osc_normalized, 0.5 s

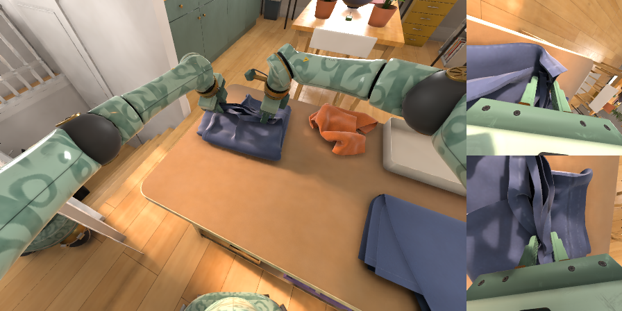R 678 -110 39, 26 6 -96, 92 -34 22, 27. L 737 43 36, 44 -26 -86, 82 -29 50, 27. Base. Head 0 53. Camera 186 0 462, 61 0 -80, 0 -100 0

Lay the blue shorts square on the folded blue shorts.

[0.167, -0.066, 0.065, -0.100, -0.185, 0.001, 0.45, 0.161, -0.066, 0.058, -0.081, -0.247, 0.017, 0.50, 0.000, 0.000, 0.000, 0.000, 0.000]
